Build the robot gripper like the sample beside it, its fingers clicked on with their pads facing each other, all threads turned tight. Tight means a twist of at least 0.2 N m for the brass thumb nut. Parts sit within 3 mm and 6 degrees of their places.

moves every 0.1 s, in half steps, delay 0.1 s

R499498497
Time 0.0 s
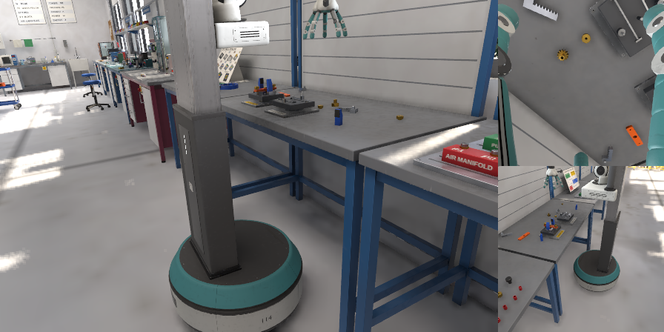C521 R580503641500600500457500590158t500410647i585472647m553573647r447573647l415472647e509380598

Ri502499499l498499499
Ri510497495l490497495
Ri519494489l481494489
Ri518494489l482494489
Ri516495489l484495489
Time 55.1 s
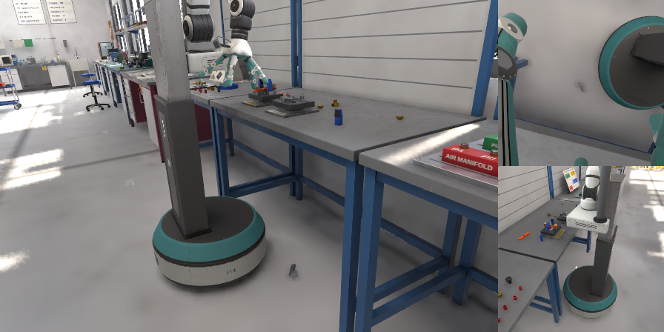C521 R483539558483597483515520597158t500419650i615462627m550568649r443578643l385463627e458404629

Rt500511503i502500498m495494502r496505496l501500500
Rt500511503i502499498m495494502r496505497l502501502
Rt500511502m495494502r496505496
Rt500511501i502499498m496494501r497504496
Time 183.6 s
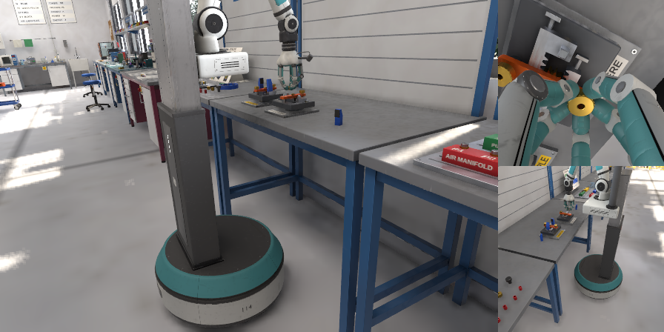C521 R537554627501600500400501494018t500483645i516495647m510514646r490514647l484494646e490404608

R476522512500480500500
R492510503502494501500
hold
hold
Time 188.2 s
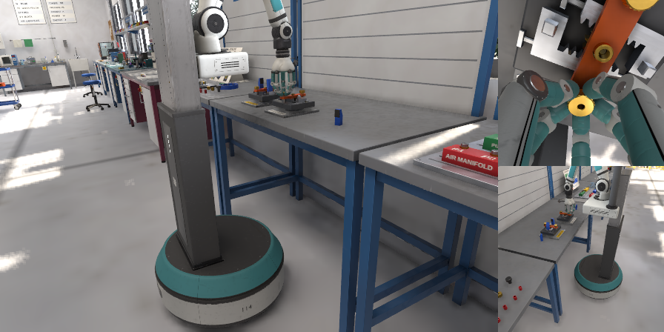C521 R533560630500600497484497401018t500483645i516495647m510514646r490514647l484495646e493406612

R499502497500612500500
R499500497500576500500
R499500497500532500500
hold
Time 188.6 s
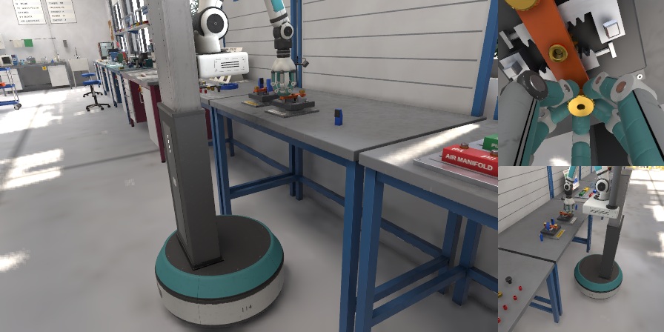C521 R533560630498600498422497437018t500483645i516495647m510514646r490514647l484495646e494406612

hold
Rt500513492i478509485m487480485r513478483l520510486
R498502499500496500500t500506497i490504495m494491495r506490494l509505495
Rt500499500i500500501m500500501r500500501l500500501
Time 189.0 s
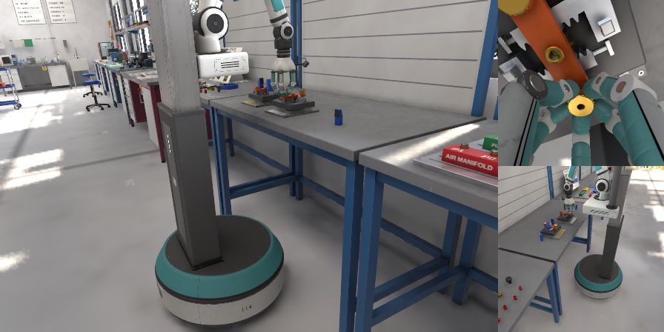C521 R533560630498600498420497440018t500483645i516495647m510514646r490514647l483495646e494406612

R499500497500496500500i501500500m500501500r500501500l499500500
R499502497500488500500t500499500r499500500
R498502499500474500500i500500499m500500499r500500499l500500499
R498500499503444499500t500498499i501499499m501501499r499501499l498500499
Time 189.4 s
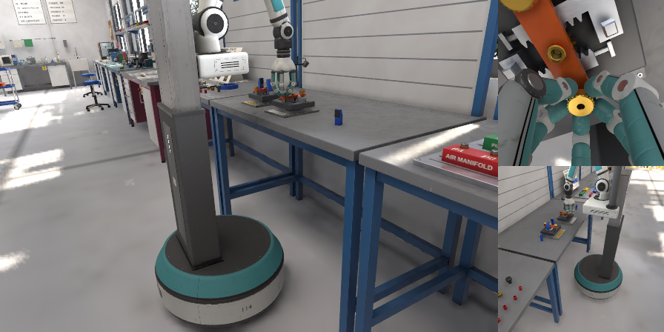C521 R533560630498600498425497434022t500481646i518494647m511516647r489516648l481494647e494406612

R499498497504416500500t500497499i503499499m503502499r498503499l497500499
R499496497504402500500t500497499m503502499
R499496497503400499500t500499500m502502500r499502500
R499496497503400499500t500500501i502499500r499502500
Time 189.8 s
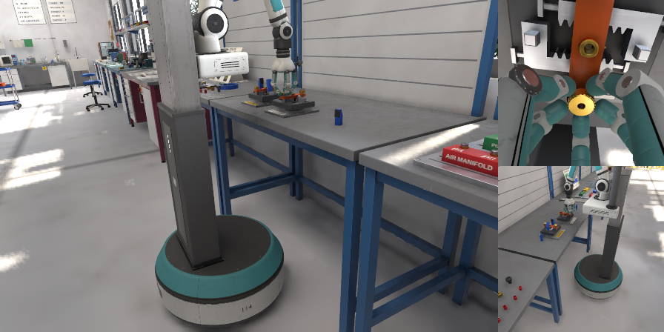C521 R533560630499600499476499403028t500478645i521493646m513518646r487518646l479494646e493406612

R501498498503396499500t500500501
R501498498500394500500t500499501
R499498497500392500500l499499501
R499498497500392500500
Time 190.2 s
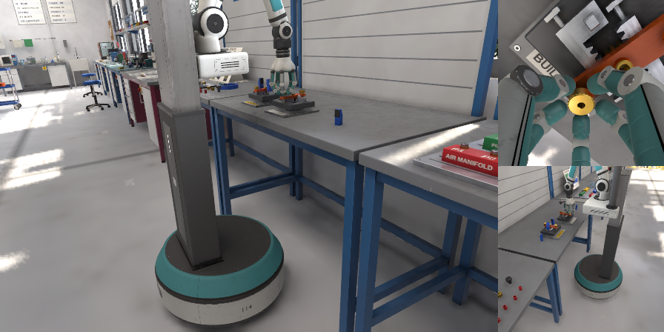C521 R533560630500600500550500414030t500478646i522493646m513518646r486519646l479493646e493405612

R499500497500392500500
R501500498500392500500
R501498498500392500500
R499498497500392500500
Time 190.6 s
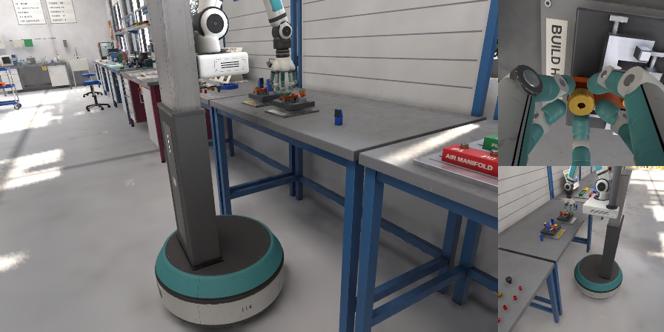C521 R533560630500600500597500476030t500477646i522493646m513518646r486519646l478493647e493405612

R499498497500392500500
R499500497500392500500
R498500499500392500500
R498498499500392500500
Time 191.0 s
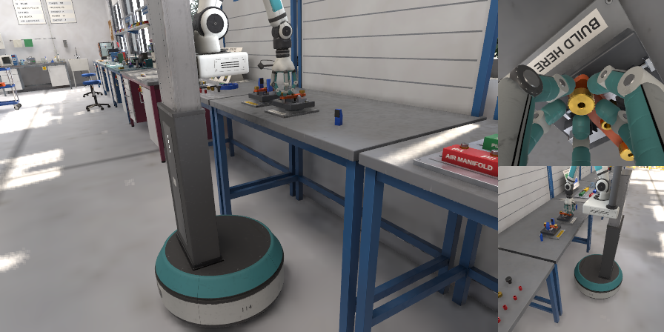C521 R533560630500600500585500553030t500477646i522493646m513518646r486519646l478493647e493405611

R499498497500392500500
R499498497500392500500
R499500497500392500500
R501498498500392500500
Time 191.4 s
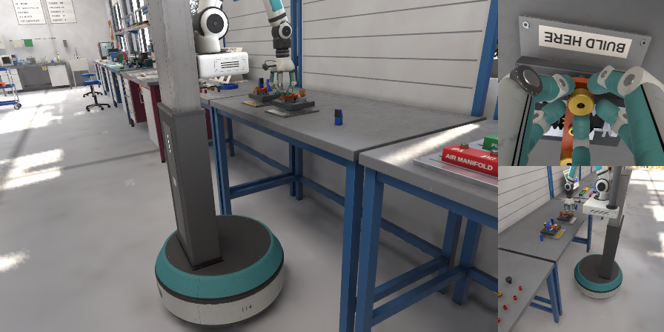C521 R533560630500600500521500598030t500477646i522493646m513518646r486519646l478493647e493405611

R501498498500392500500
R499498497500390500500
R499500497500392500500
R499500497500392500500
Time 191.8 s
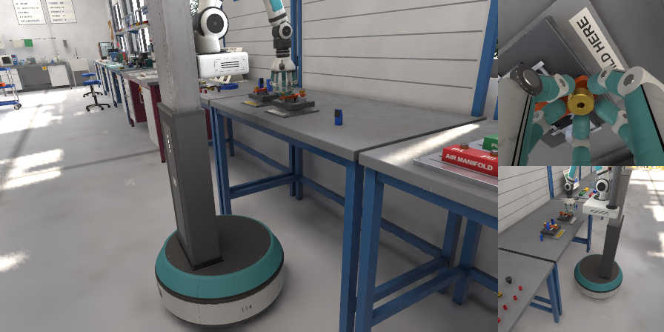C521 R533560630500600500444500583030t500477646i522493646m513518646r486519646l478493647e493405611

R499498497500392500500
R499498497500392500500
R500498500500392500500
R500500500500398500500
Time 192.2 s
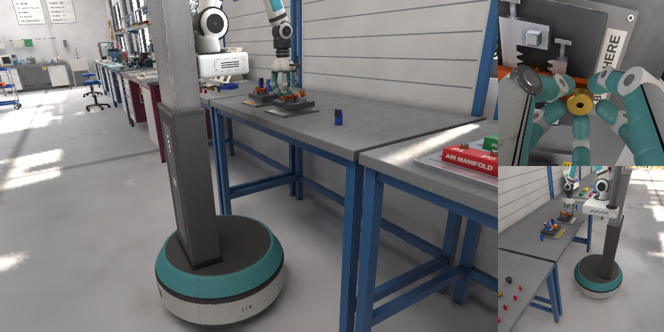C521 R533560630500600500402500518030t500477646i522493646m513518646r486519646l478493647e493405611

R499500497500436500500
hold
R499498497501496498500
hold
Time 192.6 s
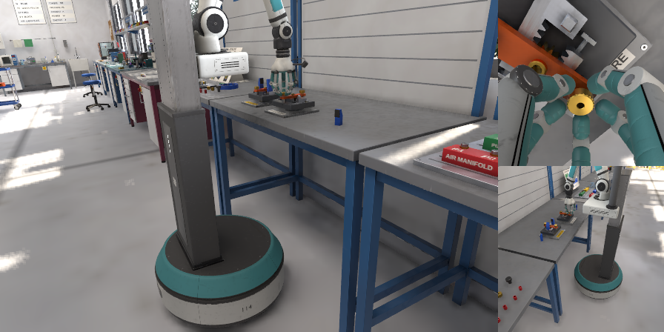C521 R533560630500600500402500479030t500477646i522493646m513518646r486519646l478493647e493405612

hold
R499498497500502500500t500501500i499500500m500499500r501499500l502501500
Rt500504500i496501500m498497500r503496500l505502500
R499498497502502501500
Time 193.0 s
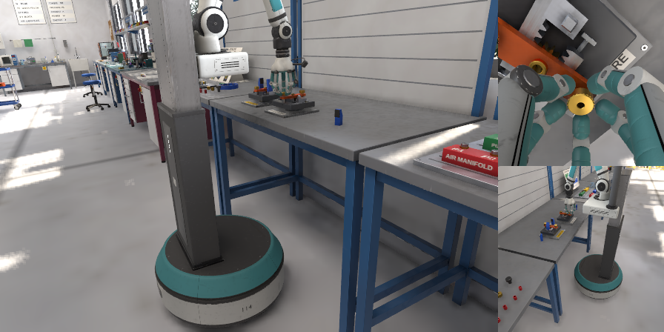C521 R533560630500600500402500480029t500478646i522493646m513518646r487519646l478493647e493405611

R499498497502504501500t500504500i496502500m497497500r503496500l505502499
R499498497500512500500t500504500i496502500m497497500r503496500
R499498497500526500500t500499500i496502500m497497500r503496500l501500499
R499500497500560500500t500503499i496501498m498497498r503496498l506501498
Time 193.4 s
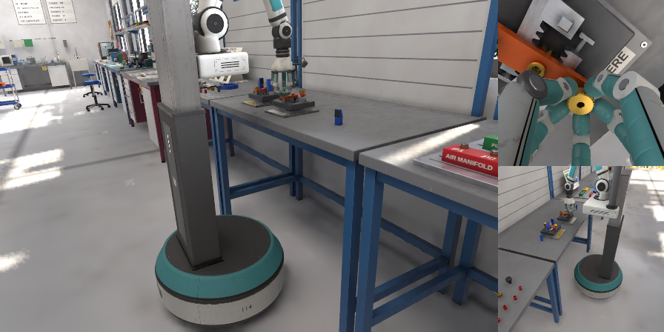C521 R533560630500600500401500486022t500481647i518494647m511515647r489515647l481494647e493405611

R499500497500590500500t500510494i487504492m492489492r508488491l515504492
R500500500500604500500t500515492i481507488m489485488r511483487l521506487
R501498498500608500500t500516491i479508486m487483487r513481485l524507485
R499498497500610500500t500517490i477509484m486482485r513479484l525507483
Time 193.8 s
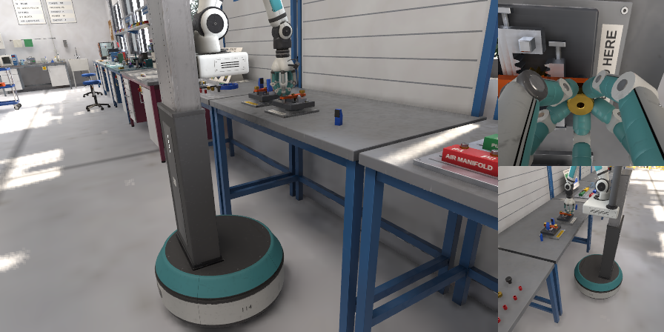C521 R533560630500600500413500549018t500482646i517494646m510513646r491514646l483495646e493405611

R499498497500608500500t500517489i476509483m485481484r513478483l526508483
R499498497500608500500l525508483
R499498497500608500500t500517490i477510484
R499498497500608500500
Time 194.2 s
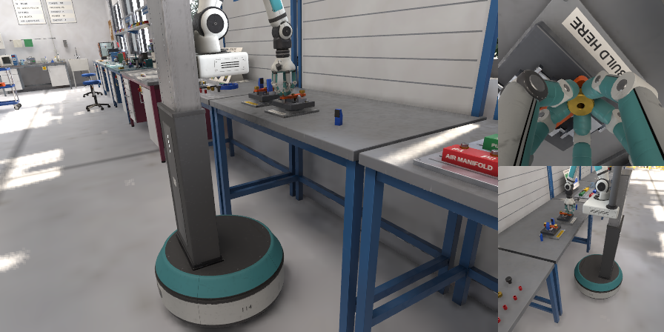C521 R533560630500600500475500597018t500483645i516493646m510514645r491514646l483495646e493405612

R499498497500608500500
R499498497500610500500
R499498497500610500500
R499498497500608500500r512477483
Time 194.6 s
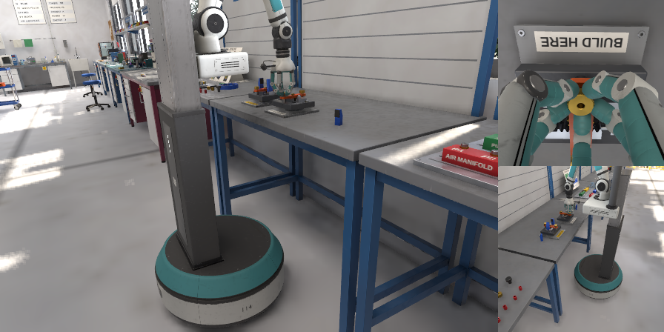C521 R533560630500600500552500585018t500483645i516494646m510514645r491514646l483495646e493405612

R499498497500608500500
R499498497500608500500
R499498497501608498500
R499498497501608498500
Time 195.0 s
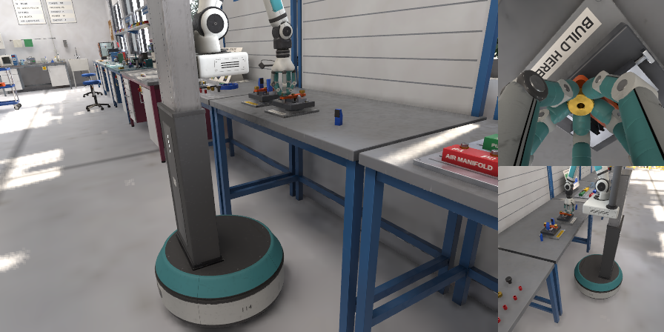C521 R533560630500600499598500522018t500483645i516494646m510514645r491514646l484494646e493406612

R499498497502608501500
R499498497502608501500
R499498497500608500500
R499498497500608500500
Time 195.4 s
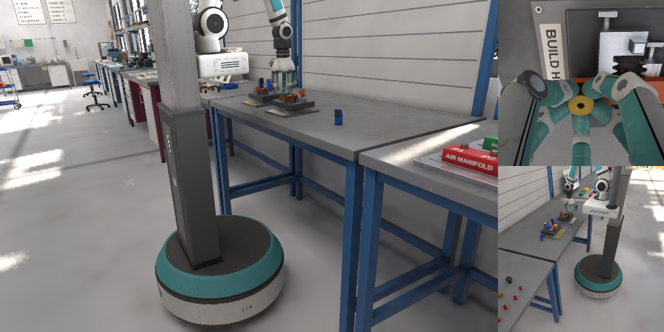C521 R533560630500600500584500445018t500483645i516494646m510514645r491514646l484494646e493406612

R499498497500610500500i477511484m487480485r512477483l525509483
R499498497500610500500
R499498497500608500500
R499498497501608498500
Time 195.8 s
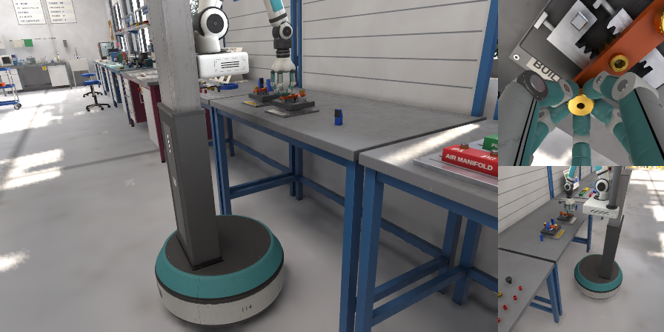C521 R533560630500600500519500402018t500483646i516495646m510514645r490514646l483494646e493406612

R498498499501608498500
R498498499500608500500
R499498497500608500500
R499498497500588500500
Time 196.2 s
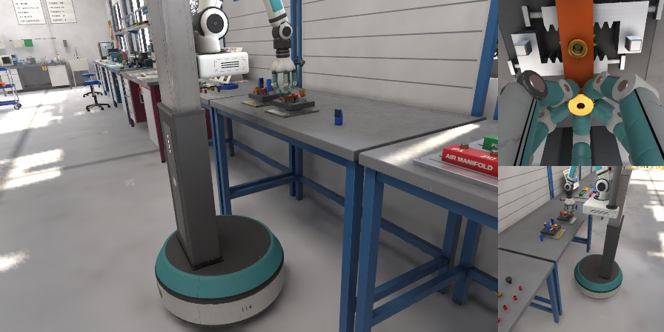C521 R533560630500600500443500418018t500483645i516495646m510514645r490514646l483494646e493406612

R498498499500546500500
R499498497500514500500t500515492i479508486m488482487r510478485l522509486
Rt500512494i483507489m490485490r508481488l518508489
Ri484507490m491487491r507482489
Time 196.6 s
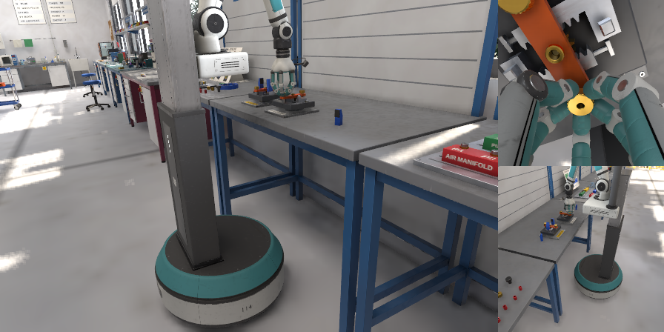C521 R533560630500600500420500439018t500483646i516495646m510514645r490514646l483495646e493406612

Rt500507496i491504495m495492495r504490494l510504494
R498498499500498500500t500501500i499501500m499499500r501499500l501500500
Rt500500499i500501500m500500499r500501500l500499500
Rt500499500i500500499m500500499
R499500497500494500500i500500499m500500499r499500499l500500499
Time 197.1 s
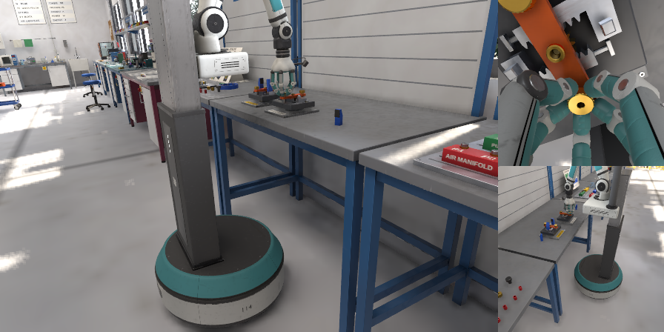C521 R533560630500600500421500439021t500481646i518494647m511515646r490515647l482494647e493405612

R499500497500484500500t500499499i500500499r499500499l499500499
R499498497500462500500t500497499i502500499m501502499r498502499l497499499
R499498497500426500500m502502500
R501498498500402500500
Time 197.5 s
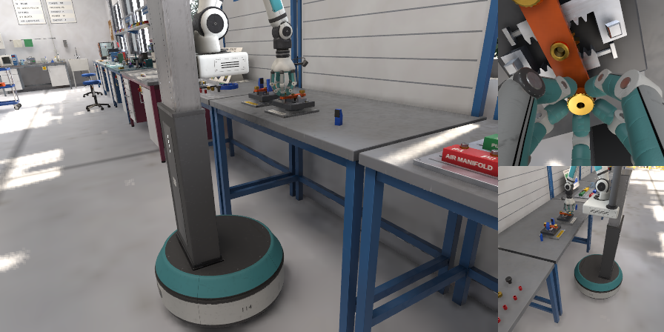C521 R533560630500600500430500428024t500479646i519494646m511516645r489516646l481494646e493405612

R501500498500394500500t500500501i502499501r499502501
R499500497502392501500t500500501m501501501l499500501
R499500497502392501500t500499501m501501501r499501501
R499498497500392500500m501501501
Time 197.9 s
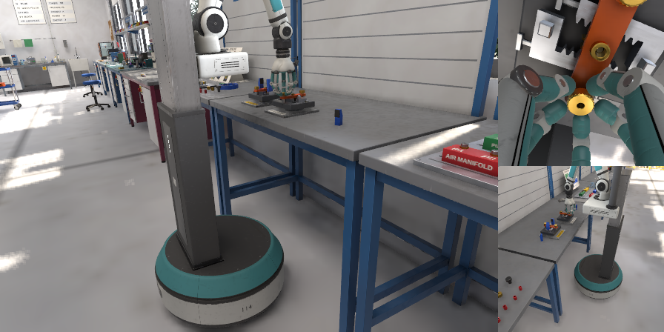C521 R533560630500600500499500400028t500478646i521493646m513517646r487518646l479493646e493406612

R498498499500392500500
R498498499500392500500m500501500
R499498497500392500500
R501498498500392500500
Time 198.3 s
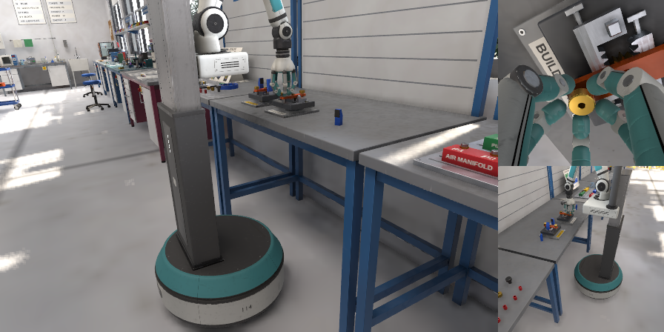C521 R532560630500600500571500429030t500477646i521493646m514518646r487518647l478493647e493406612

R501500498500392500500
R499500497500390500500
R499498497500390500500
R499498497500392500500
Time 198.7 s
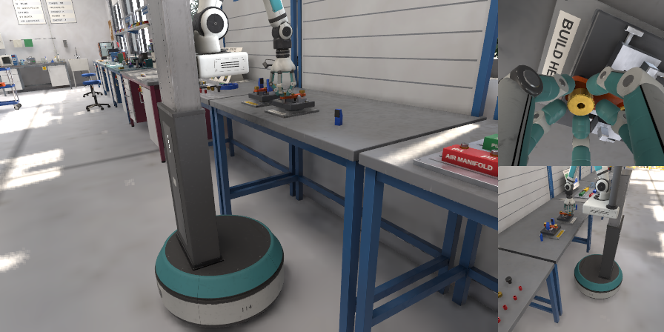C521 R533560630500600500600500502030t500477646i521493646m513519646r487518647l478493647e493406612

R499498497500392500500
R499500497500392500500
R499498497500392500500
R499498497500392500500
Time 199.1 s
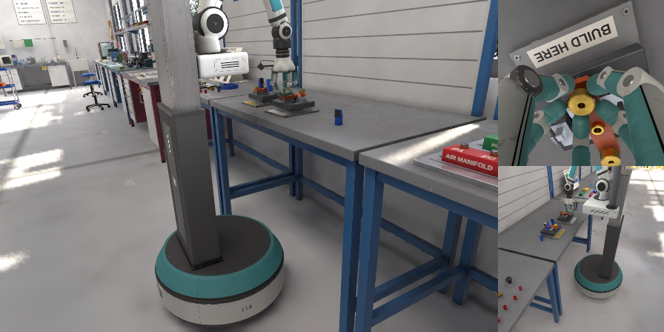C521 R533560630500600500568500573030t500477646i521493646m513519646r487518647l478493647e493405612

R498498499500392500500
R500500500500392500500
R501500498500392500500
R499498497500392500500
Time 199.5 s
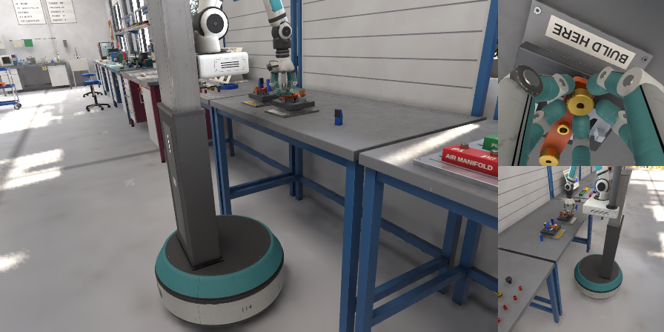C521 R533560630500600500495500600030t500477646i521493646m513519646r487518647l478493647e493405612

R499498497500392500500
R499498497500392500500
R499500497500392500500
R499498497500392500500
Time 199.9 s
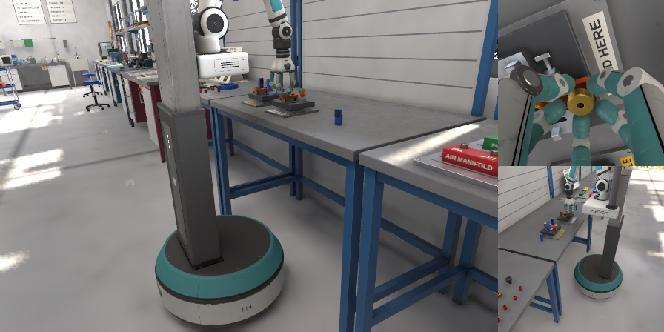C521 R533560630500600500425500566030t500477646i521493646m513519646r487518647l478493647e493405612

R499498497500392500500
R501498498500394500500
R501500498500428500500
R498500499500470500500
